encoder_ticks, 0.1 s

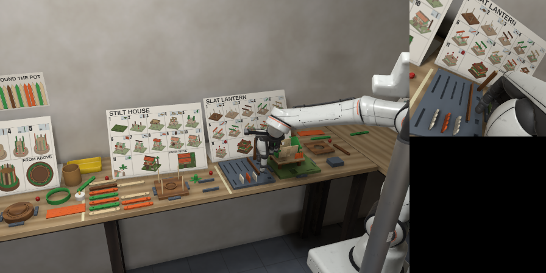R joints -35 -6 118 -53 56 58, 523 223 101, 2 3 -100, 96 -27 1, 36, tips 21 27 176, 22 105 178, 9 62 105, -14 57 94, -30 55 85. Torso joints 312. Base. Camera -592 793 871, 85 -25 -46, -29 -96 -1
1646,1981,3391,1447,2681,2710,36,21,27,176,22,105,178,9,62,105,-14,57,94,-30,55,85,312,0,0,2048

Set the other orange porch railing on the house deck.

1655,2009,3397,1504,2569,2656,36,21,26,176,22,105,178,9,62,105,-15,57,94,-30,55,85,312,0,0,2048
